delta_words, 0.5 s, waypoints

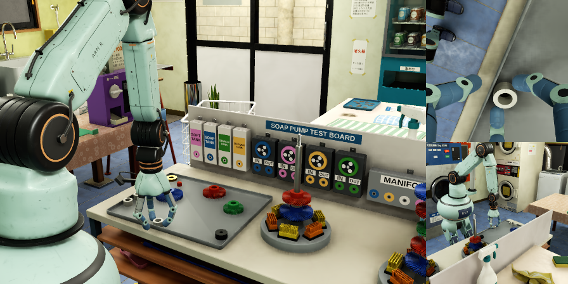R -170 585 1052, 0 100 -1, 64 1 77, 41, tips 0 -28 146, 24 14 147, -25 14 147. Base. Camera 1359, -1 33 95, 100 2 0

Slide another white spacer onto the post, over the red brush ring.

R right 0 close 12t500506500i496497500m505497500 B500500500
